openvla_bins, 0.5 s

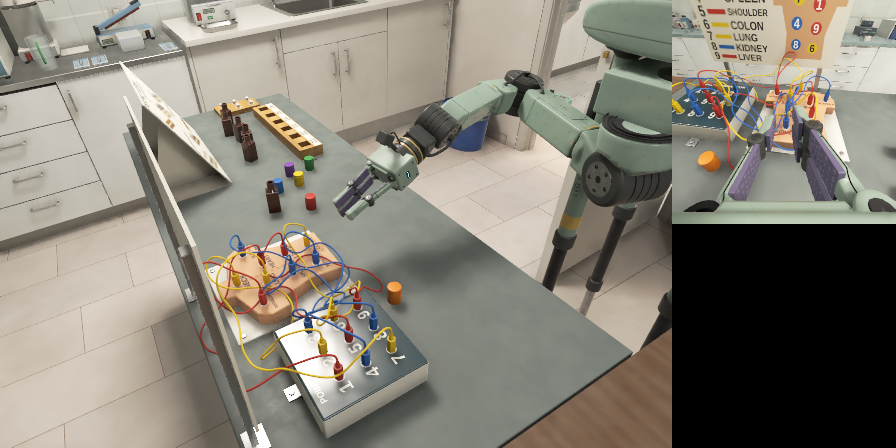R 25 -33 829, -72 67 -18, -59 -46 66, 21. Base. Camera 611, -7 -79 -60

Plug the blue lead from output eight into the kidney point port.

173 104 95 155 152 95 175 128 128 128
